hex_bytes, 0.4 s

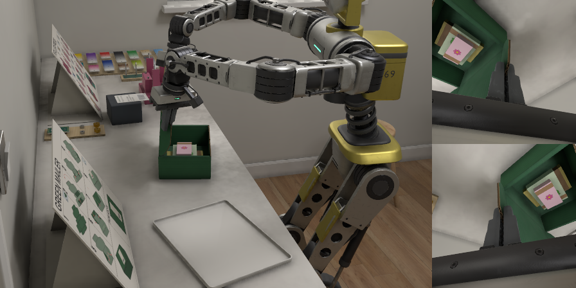R -139 612 1705, -18 95 -24, 89 6 -44, 2. L -128 613 1434, -21 96 21, -84 -6 -54, 2. Base. Camera 792, 1 42 91, 100 -1 0

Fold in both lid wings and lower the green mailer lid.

8168BF80D97579AB31FEF81874880B6A47984F2FFF800800800
